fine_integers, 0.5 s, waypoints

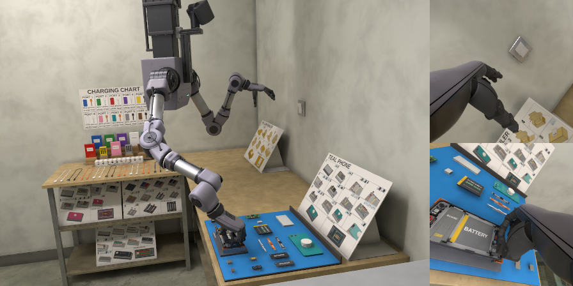R 400 -622 39, 0 0 -100, 99 14 0, 0, tips 15 40 109, 21 51 110, 5 43 74, -11 40 66, -27 38 59. L 480 345 444, 35 24 -91, -94 1 -35, 96, tips 15 12 123, 26 -105 124, 5 -106 125, -16 -106 122, -40 -102 103. Base. Camera 554 -1721 665, -18 96 -22, 98 17 -5
39992,-62217,3858,-20593,-23693,-12,0,1507,4013,10906,2118,5102,11016,500,4347,7440,-1129,3994,6591,-2705,3762,5926,47999,34538,44434,-19480,18872,-1170,9600,1501,1200,12308,2592,-10545,12443,500,-10622,12530,-1612,-10634,12168,-3973,-10203,10318,0,0,0

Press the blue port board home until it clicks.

39722,-62116,2254,-20605,-23697,-14,0,1574,4076,10818,2117,4875,10886,500,4347,7140,-1130,3994,6275,-2705,3762,5726,48009,34531,44435,-19482,18873,-1174,9600,1500,1194,12310,2592,-10540,12445,500,-10616,12531,-1612,-10633,12168,-3972,-10201,10319,-3,-3,4
